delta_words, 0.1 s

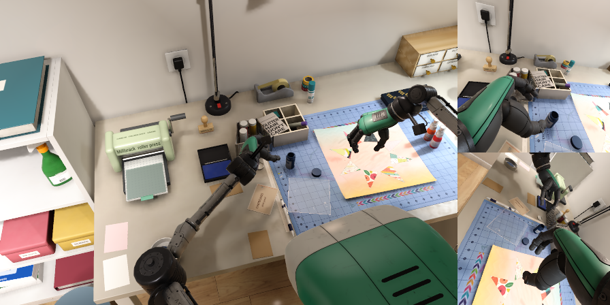R 349 892 762, 1 100 -1, -99 1 11, 43, tips 14 18 124, 24 76 125, 6 75 125, -10 40 66, -21 39 59. L 70 925 795, 66 66 34, 44 3 -90, 49, tips 15 -15 125, 24 -78 125, 6 -79 125, -10 -40 66, -22 -39 59. Camera 1052, -5 76 65, 100 7 0

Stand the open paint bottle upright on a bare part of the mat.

R right 0 close 1t500499500i500500500m500500500r500500500l499500499 L left 5 up 10 near 3 tipaway 0 close 1t500500499i500500500m500500500r500500500l500500500
